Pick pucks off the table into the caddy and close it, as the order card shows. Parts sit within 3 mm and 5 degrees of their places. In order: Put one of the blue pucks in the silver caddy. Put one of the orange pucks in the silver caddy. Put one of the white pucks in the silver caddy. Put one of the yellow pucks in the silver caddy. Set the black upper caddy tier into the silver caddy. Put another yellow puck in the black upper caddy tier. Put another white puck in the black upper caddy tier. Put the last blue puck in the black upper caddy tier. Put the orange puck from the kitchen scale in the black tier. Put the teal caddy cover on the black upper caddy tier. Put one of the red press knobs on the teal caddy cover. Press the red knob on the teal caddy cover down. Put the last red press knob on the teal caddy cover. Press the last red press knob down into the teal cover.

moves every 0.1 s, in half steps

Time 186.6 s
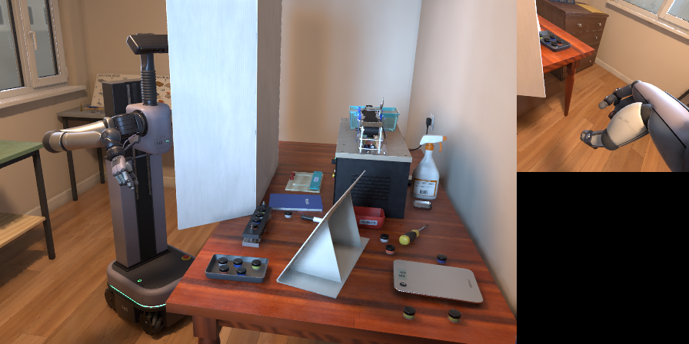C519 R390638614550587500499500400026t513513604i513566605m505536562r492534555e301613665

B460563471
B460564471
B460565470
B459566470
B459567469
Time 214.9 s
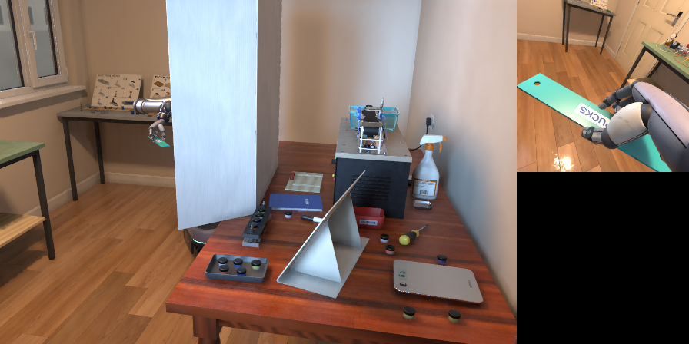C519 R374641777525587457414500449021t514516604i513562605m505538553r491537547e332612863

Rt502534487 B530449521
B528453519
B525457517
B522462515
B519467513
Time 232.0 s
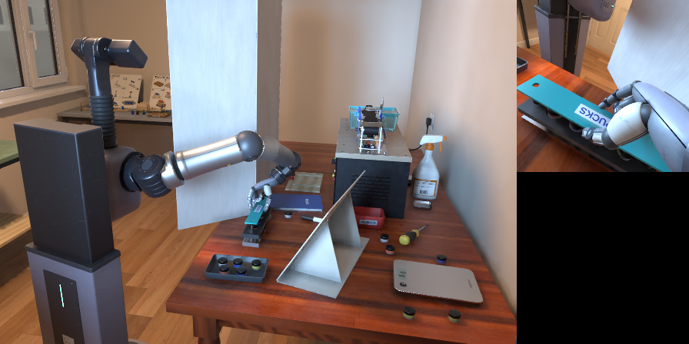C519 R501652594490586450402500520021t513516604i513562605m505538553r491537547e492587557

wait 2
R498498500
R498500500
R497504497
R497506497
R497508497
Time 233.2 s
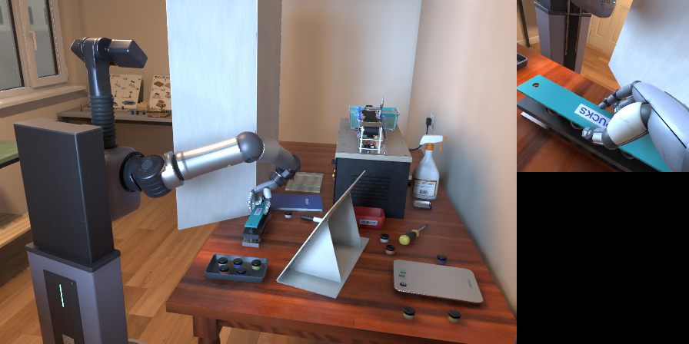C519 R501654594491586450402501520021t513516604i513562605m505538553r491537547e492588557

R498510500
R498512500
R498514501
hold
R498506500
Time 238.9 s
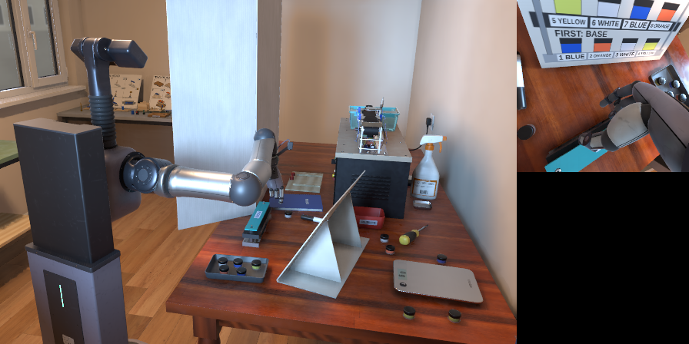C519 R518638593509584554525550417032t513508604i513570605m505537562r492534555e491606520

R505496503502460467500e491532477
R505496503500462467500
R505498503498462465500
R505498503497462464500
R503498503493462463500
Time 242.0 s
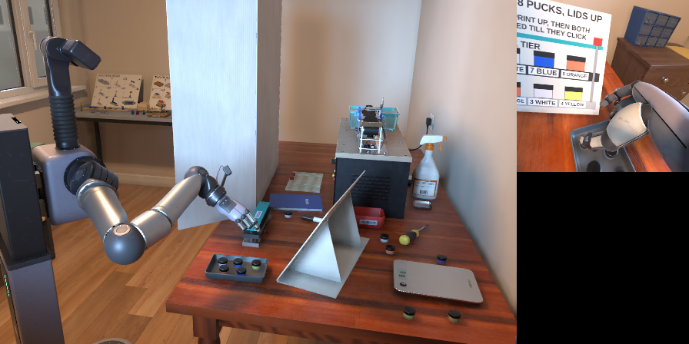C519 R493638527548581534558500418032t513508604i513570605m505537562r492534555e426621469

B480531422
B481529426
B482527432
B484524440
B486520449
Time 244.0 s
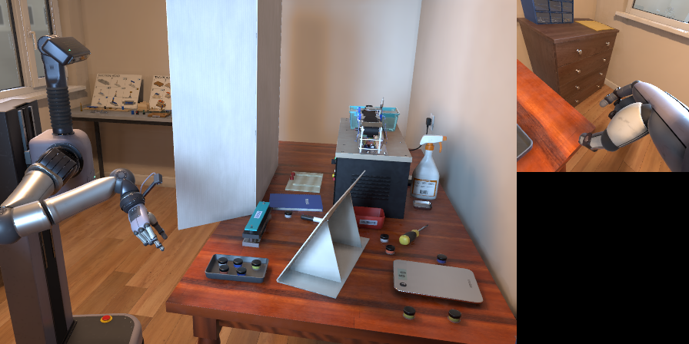C519 R437638505559581503505500400032t513508604i513570605m505537562r492534555e347621491

B513569443
B514571441
B514573441
B515573440
B515573440
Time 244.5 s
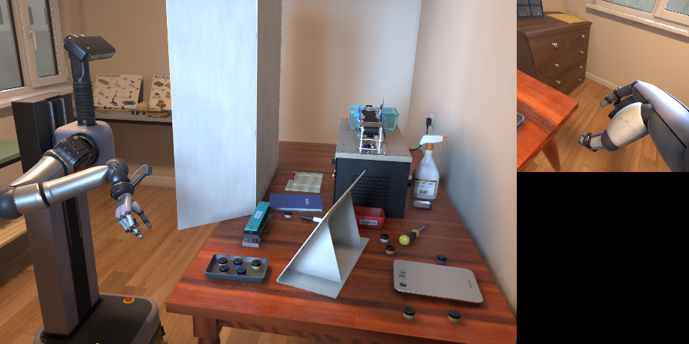C519 R421638522558581490483500401032t513508604i513570605m505537562r492534555e330621527

B515572441
B514570442
B513568444
B512565447
B511561450
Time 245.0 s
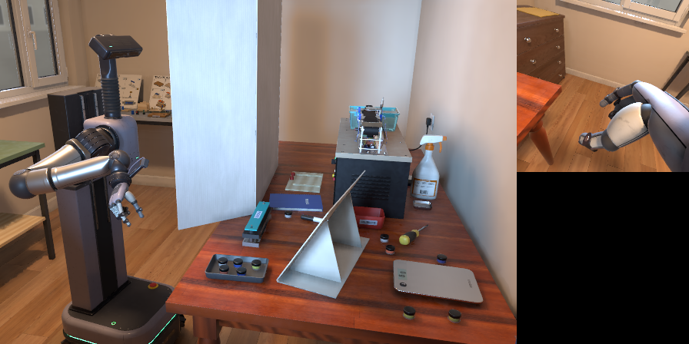C519 R410638541555581479464500407032t513508604i513570605m505537562r492534555e321621565

B511556454
B510551458
B508545463
B506539468
B505532474
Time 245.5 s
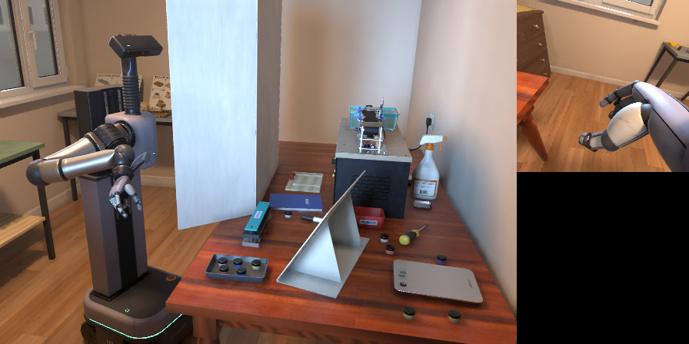C519 R404638554552581471451500413032t513508604i513570605m505537562r492534555e320621592

B504525480
B503517486
B502509492
B500504497
B498504499
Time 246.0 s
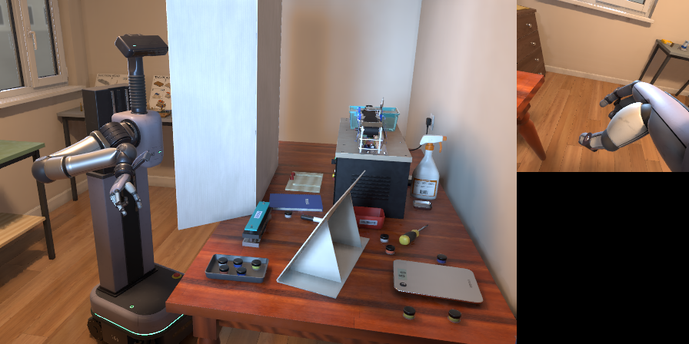C519 R403638558550581469448500415032t513508604i513570605m505537562r492534555e321621600

B495508497
B493514495
B491519493
B489524491
B486528489
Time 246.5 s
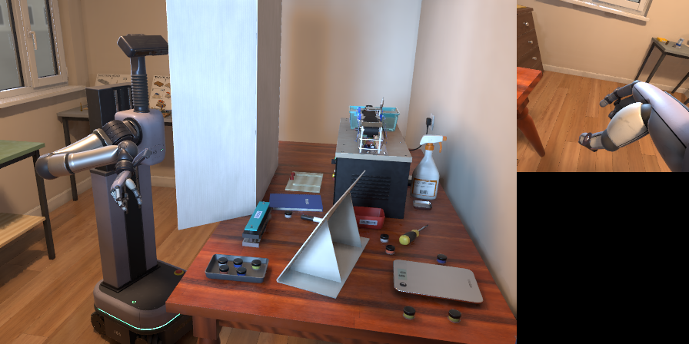C519 R401638567550581468446500416032t513508604i513570605m505537562r492534555e320621610

B484533487
B482537486
B480542484
B478546482
B476549481
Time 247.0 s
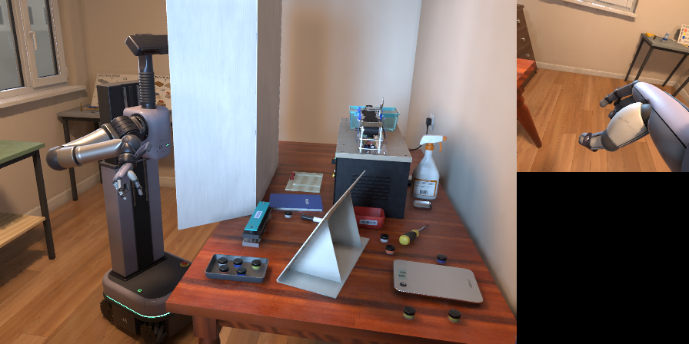C519 R396638589548581465441500419032t513508604i513570605m505537562r492534555e317621635

B475553480
B473556479
B472559477
B471561476
B470564475
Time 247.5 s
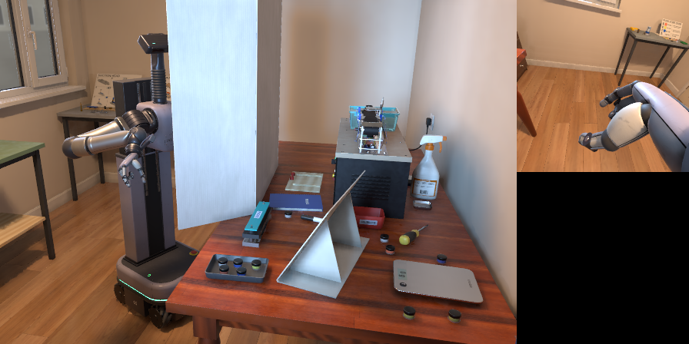C519 R390638621545581462435500424032t513508604i513570605m505537562r492534555e316621672

B469566475
B468568474
B468569474
B467569474
B467569473
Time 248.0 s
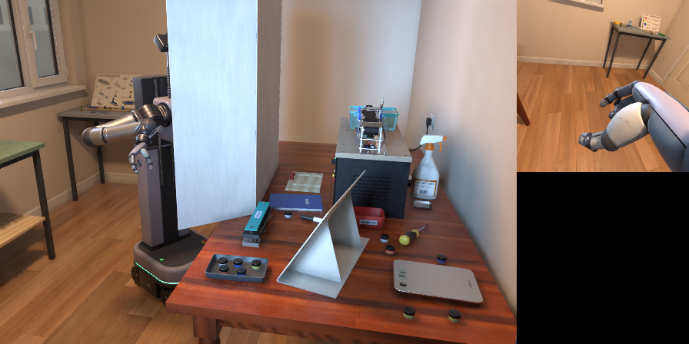C519 R388638658541581458428500431032t513508604i513570605m505537562r492534555e319621716

B467570473
B467570473
B467569474
B468568474
B469567474
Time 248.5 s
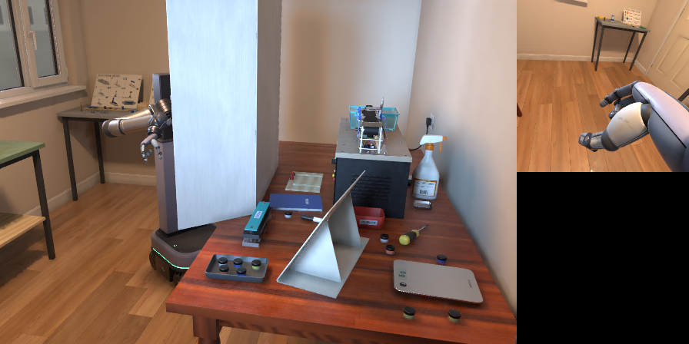C519 R389638696537581454421500438032t513508604i513570605m505537562r492534555e325621760

B470565475
B470563476
B471561477
B472558478
B474555479
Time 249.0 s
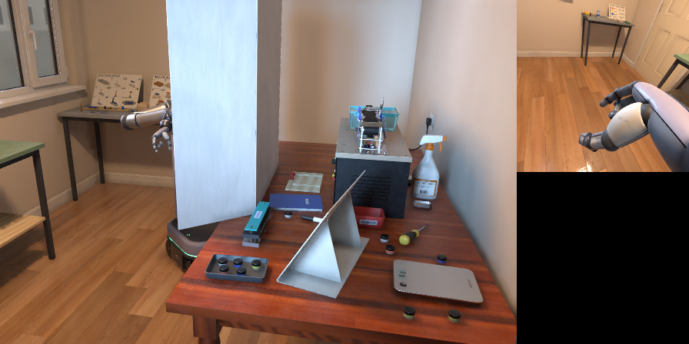C519 R393638730533581451416500445032t513508604i513570605m505537562r492534555e335621800

B476551480
B478548481
B479544483
B480540485
B482535487
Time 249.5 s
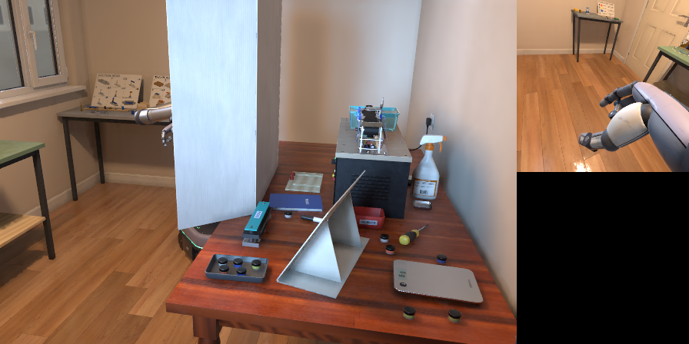C519 R398638754529581449413500451032t513508604i513570605m505537562r492534555e345621828

B485531488
B488526490
B490522491
B492517493
B494512495
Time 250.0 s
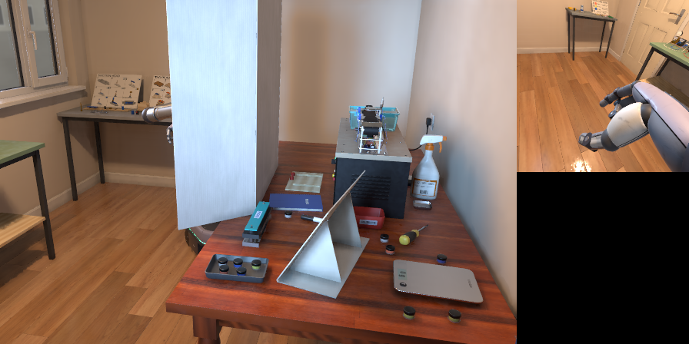C519 R401638766528581448411500453032t513508604i513570605m505537562r492534555e351621844

B496506498
B498503499
B497505499
B494512497
B490520495
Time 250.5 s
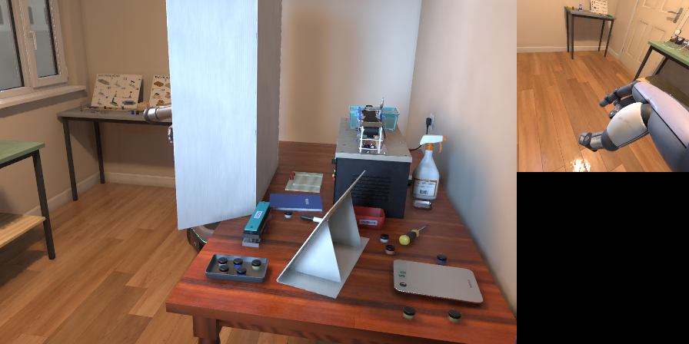C519 R402638769527581448411501454032t513508604i513570605m505537562r492534555e353621848

B487528493
B483535491
B480541489
B477547487
B475552486
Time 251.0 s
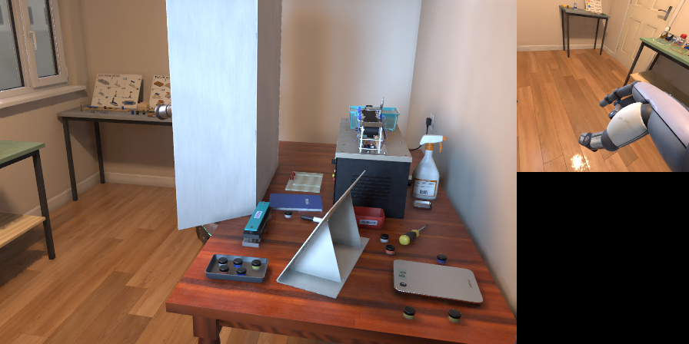C519 R411638790525581447409500458032t513508604i513570605m505537562r492534555e364621868

B473557485
B471560485
B469563484
B469565483
B469567482
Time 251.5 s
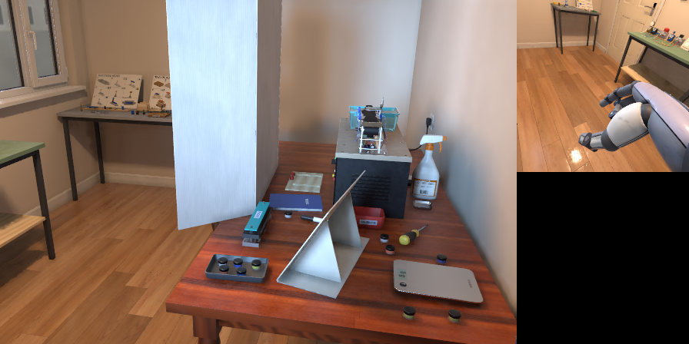C519 R426638821522581445407500463032t513508604i513570605m505537562r492534555e383621901

B468567483
B468566483
B469564483
B471562484
B472558485
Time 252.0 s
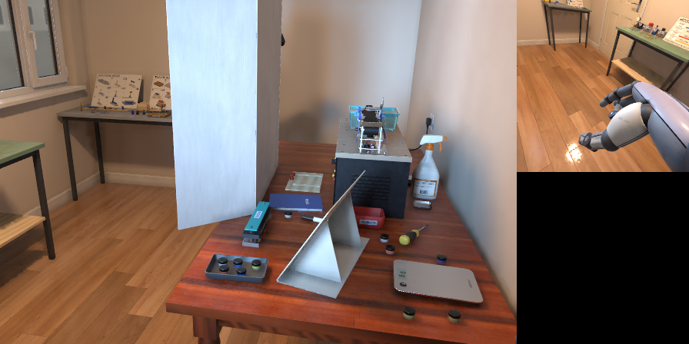C519 R443638852519581444405500469032t513508604i513570605m505537562r492534555e406621934

B474554486
B476549487
B478544488
B481538490
B485531492
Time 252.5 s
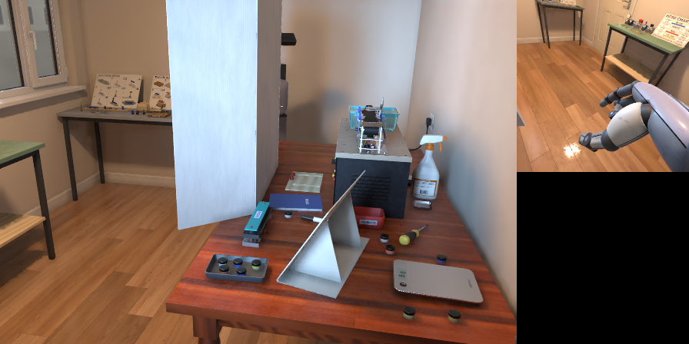C519 R456637873516581443404500473032t513508604i513570605m505537562r492534555e423621959

B489524494
B492517496
B495509498
B500505501
B508509508
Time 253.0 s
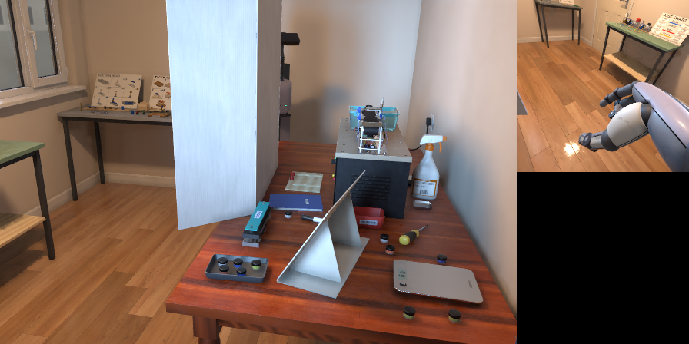C519 R461638878516581443404500474032t513508604i513570605m505537562r492534555e430621965

B516520517
B523531525
B529541532
B534547538
B537551541
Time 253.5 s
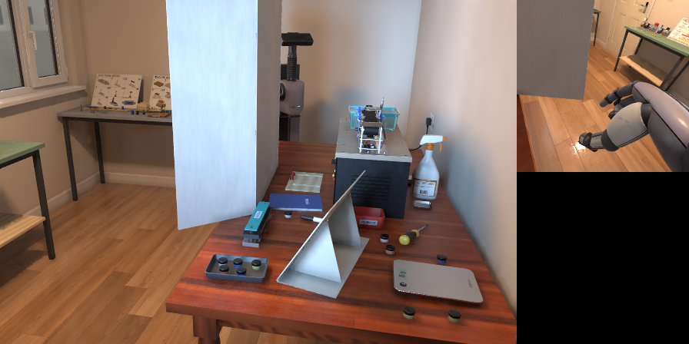C519 R498638863522581445407500463032t513508604i513570605m505537562r492534555e454621949

B538553542
B537552542
B534548539
B530541534
B524533527
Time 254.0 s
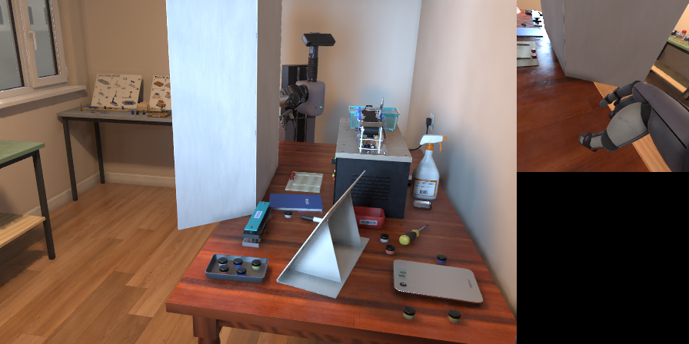C519 R547638850529581449413500451032t513508604i513570605m505537562r492534555e493621928

B517523519
B509512510
hold
hold
hold
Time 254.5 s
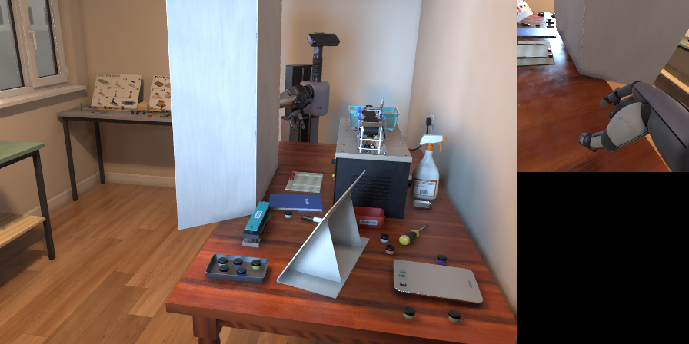C519 R556638848531581450414500448032t513508604i513570605m505537562r492534555e503621924

hold
hold
hold
hold
B502500498
B511498489
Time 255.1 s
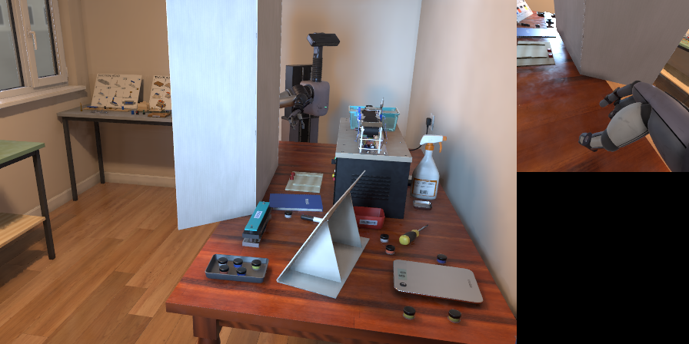C519 R556638849531581449414500449032t513508604i513570605m505537562r492534555e503621924

B525494473
B539491458
B546489451
B544490454
B533492465
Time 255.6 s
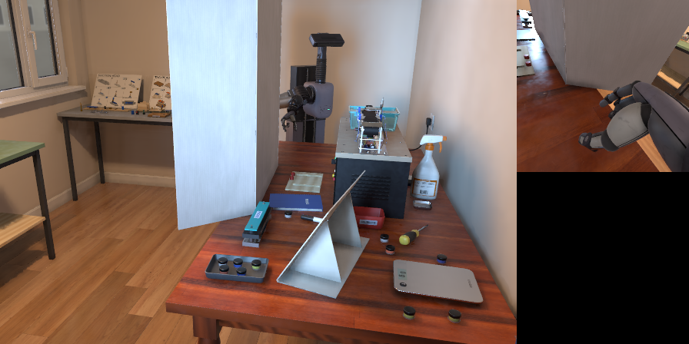C519 R542638835523581446408500461032t513508604i513570605m505537562r492534555e500621919

B517496482
B510499497
B517499505
B533498508
B547497510
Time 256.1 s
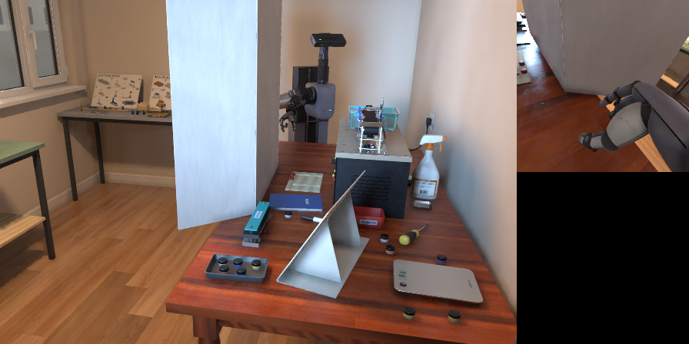C519 R542637828522580445407500463032t513508604i513570605m505537562r492534555e502621910

B557496511
B561496512
B561496512
B557496511
B550496509
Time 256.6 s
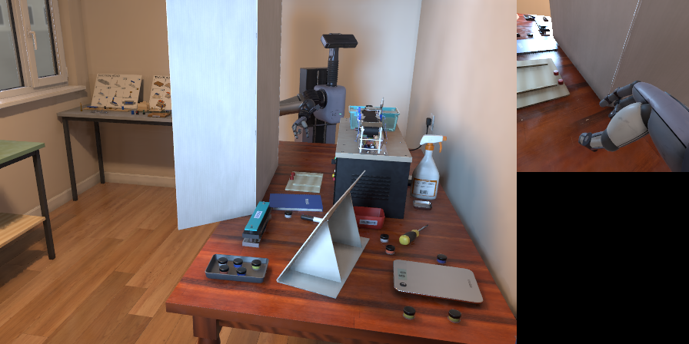C519 R558638795524581446409500459032t513508604i513570605m505537562r492534555e514621877

B538497507
B523499505
hold
hold
hold
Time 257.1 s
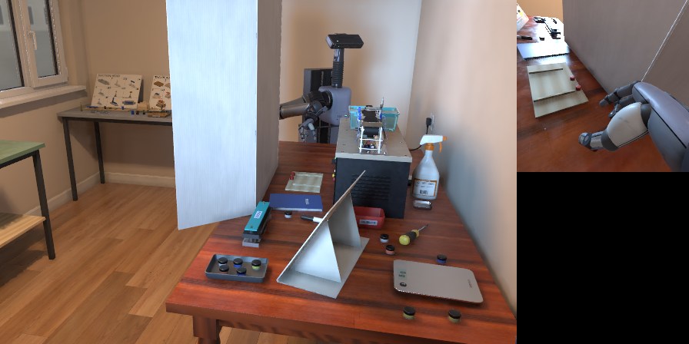C519 R564638784525581447409500458032t513508604i513570605m505537562r492534555e519621865

hold
hold
hold
hold
R490504475500504500500t500502500i500498500
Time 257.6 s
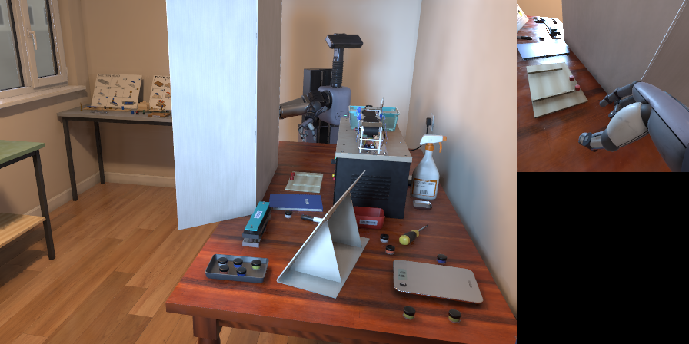C519 R564638784525581447409500458032t513508604i513570605m505537562r492534555e518621865

R476512447500510500500t500505500i500495500
R460522412498516500500i500495500
R449528389498518500500t500504500i500495500
R441532374498522501500t500504500i500495500
R438534369496522501500t500504500
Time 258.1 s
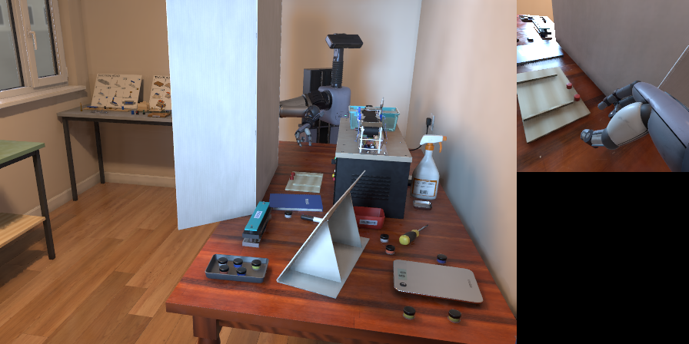C519 R557642769521581445406501466023t513514605i513564605m505537562r492534555e520613858

R436536367496524501500t500504500i500496500
R436538367496524499500t501514497i501486497m500500498r500500498
R436538367496524499500t500505499i500495499m500500499r500501500
R440540370496522501500t499497501i499504501m500500501r500500501
R450540385496520501500m500500501
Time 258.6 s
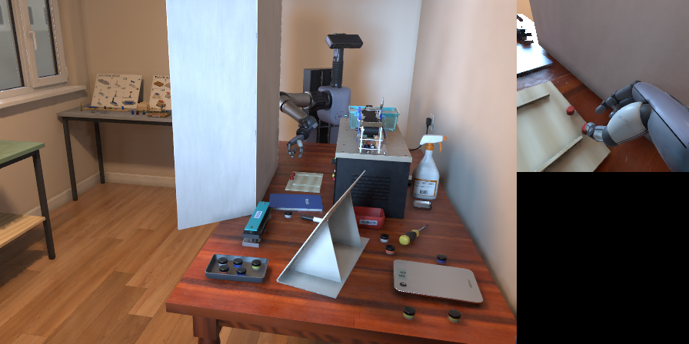C519 R544650743512580441402500481012t513522604i513556605m505536562r492534555e533597840

R465540407496516501500t500495501
R480528439496512499500
hold
hold
R500500498
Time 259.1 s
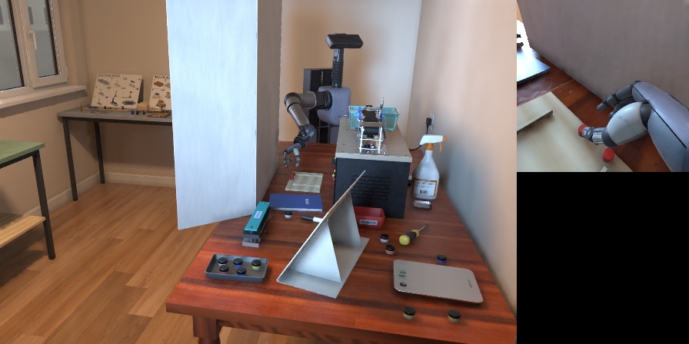C519 R539656730507579439401500489019t513517605i513561606m505537562r492534556e546597830

hold
hold
R503520495
R503540488
R504556483500500502500
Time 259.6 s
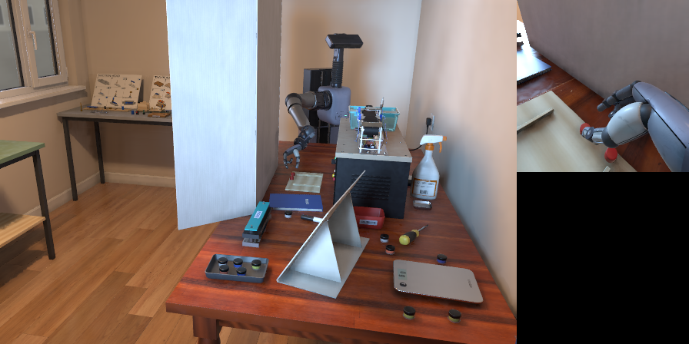C519 R539658730507579439401500489019t513517605i513561606m505537562r492534556e547598829

R505560481
R504552484
R503540488
R503524495
hold
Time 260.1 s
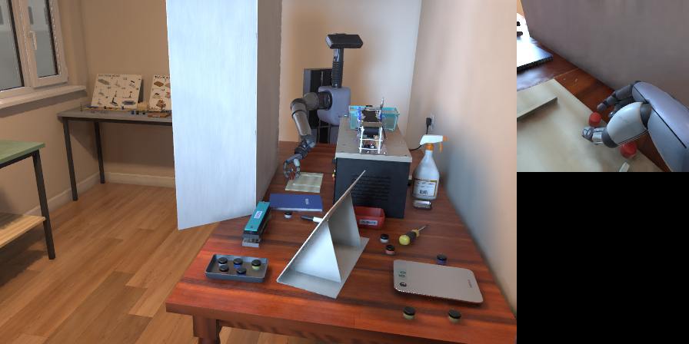C519 R539668726507579439401499489019t513517605i513561606m505537562r492534556e554604825

R502502500
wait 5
R500496502
hold
hold
hold
Rt500505500i500494500
Rt500506500i500493500
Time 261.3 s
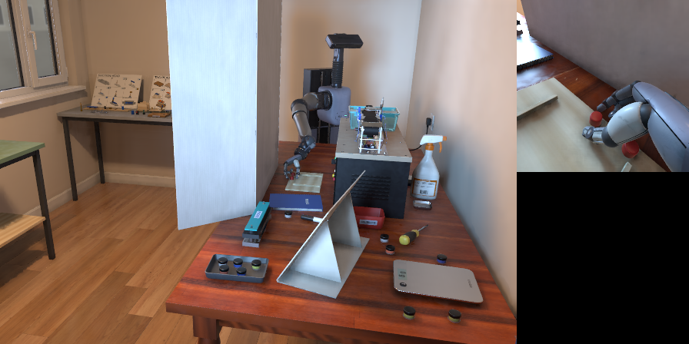C519 R539668726507579439401499489015t513519605i513558606m505536562r492534556e554605825

Rt500506500i500493500
Rt500505500i501493500
Rt500505500i501493500
Rt500505500i501493500
Rt500504499i501495498
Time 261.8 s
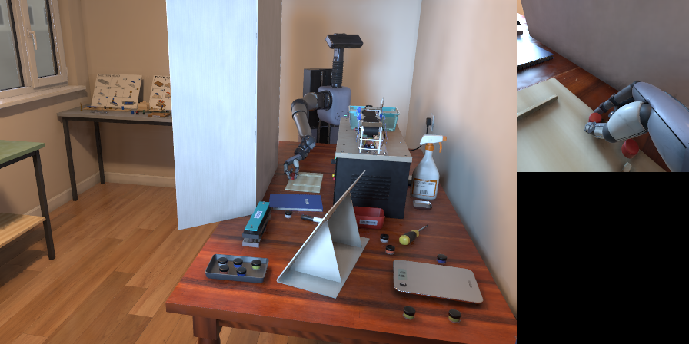C519 R539668726507579439401499489007t513524605i513551607m505536562r492534556e554605825

R501498502t500509497i501490496m500500498r500500498
Rt501515495i502485494m500500497
Rt501517494i502485494r500500497
R501494504t501518494i503483494m500500497
R502474507500498500500r500500498
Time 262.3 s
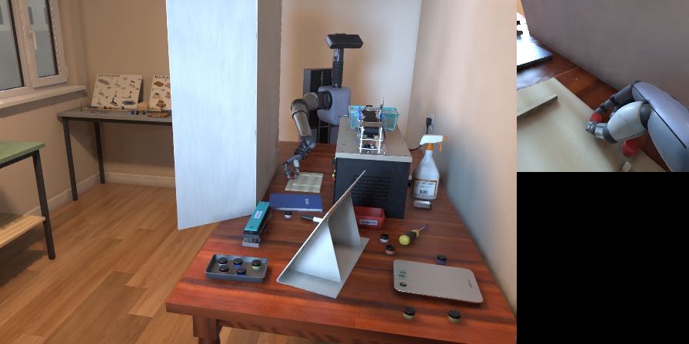C519 R539668726507579439401499489005t513526604i513550606m505537558r492534553e554605825

R504450516500494500500t502517494i503482493m500500497r500500498
R512432542500486500500r500500498
R522428571500480500500m500500497r500500498
R531432598500476500500r500500498e378480591
R541438611500472498500m500500498r500501498e377510606
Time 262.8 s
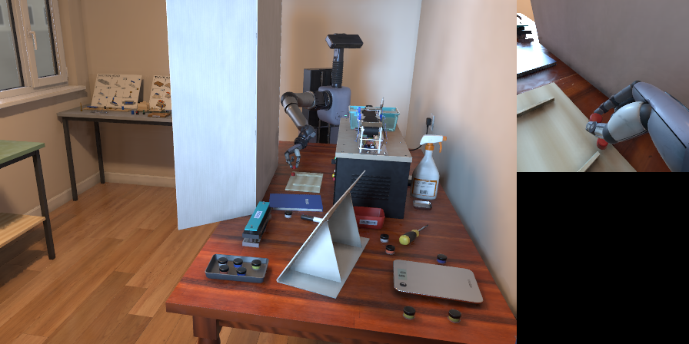C519 R542657737512579440402499479005t513526604i513550606m505537555r492534549e541597834

R545442616500470498500
R549444619498470500500m500501498r500501498
R551446620498470500500
R548448621498470500500
R546448621500470500500
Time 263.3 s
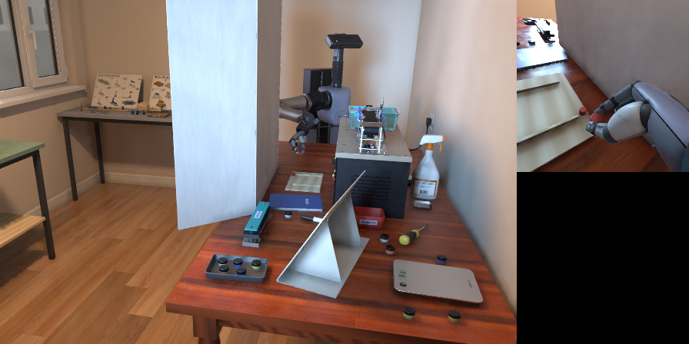C519 R551647760524579444408500460005t513526604i513550606m506538553r492535547e522611855

R544448620500470500500r500501500e475600595
R542450622500470500500e483584593
R541452619500472500500e491570584
R535456610500474500500
R530462594500478500500
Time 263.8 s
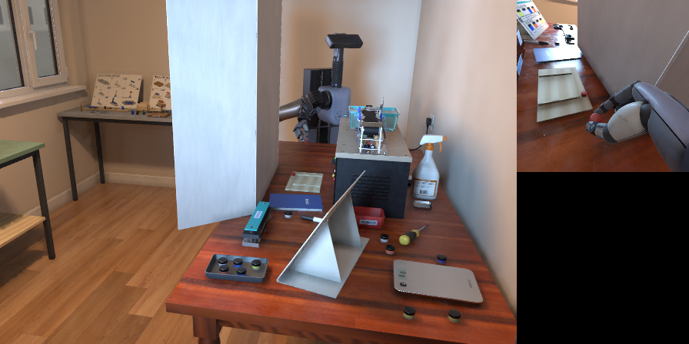C519 R559637782535578449417500444005t513526604i513550606m506538553r492536547e518627872

R521476563502484500500
R514488536
R507494514
R503498505
hold
hold
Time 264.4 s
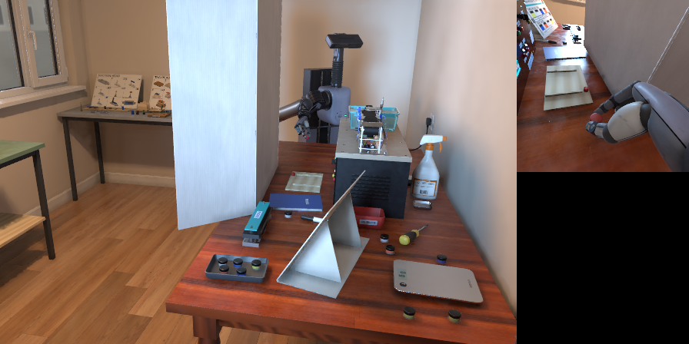C519 R561635788537579451420500439005t513526604i513550606m506538553r492536547e518631877

hold
hold
R502500499
hold
R504500499
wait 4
B494500499
B484500498
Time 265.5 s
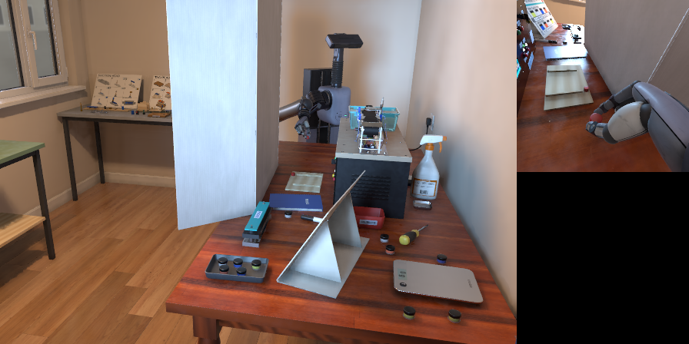C519 R561635788537579451420500440005t513526604i513550606m506538553r492536547e518631877

B472501497
Rt503517494 B461501495
B451501494
B443501493
B437502492
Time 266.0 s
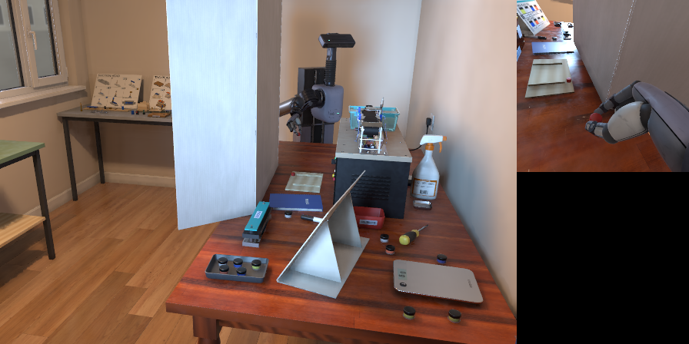C519 R550635809536579451419500441005t514526604i513550606m506538553r492536547e508631899

B433502491
R501498502 B432502491
B432502491
B434502492
B438502492
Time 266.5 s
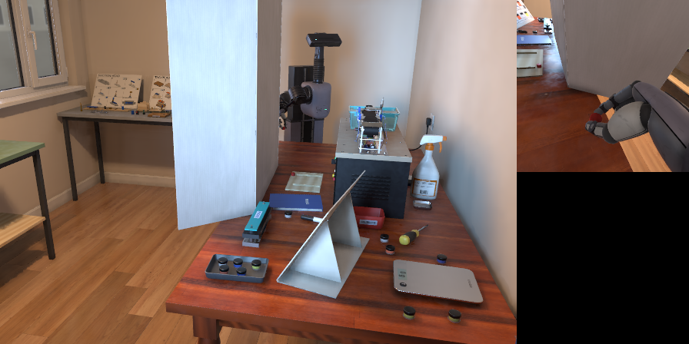C519 R532635843535579449417500444005t514526604i513550606m506538553r492536547e494631934

B445501493
B454501494
B464501496
B474501497
B486500498
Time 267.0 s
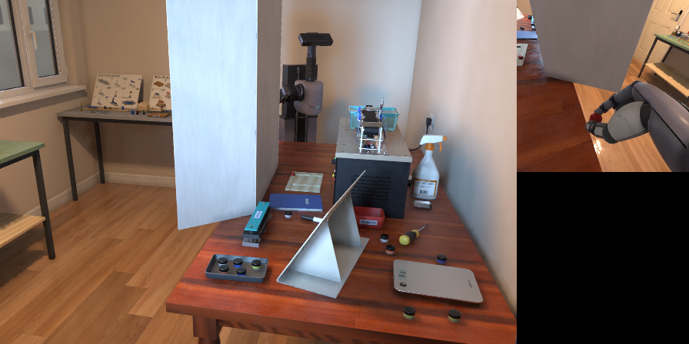C519 R522635866534579449416500445005t514526604i513550606m506538553r492536547e485630957

B495497498
B498490495
B497480490
B494468485
B491458480
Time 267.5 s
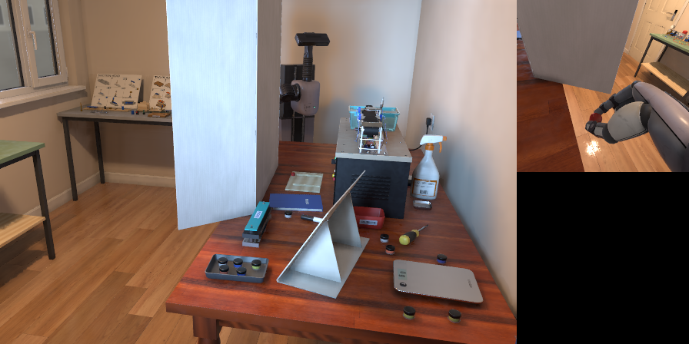C519 R511635867532579448415500448005t514526604i513550606m506538553r492536547e476631960

B489449476
B487442472
B486437469
B485434468
B485433468
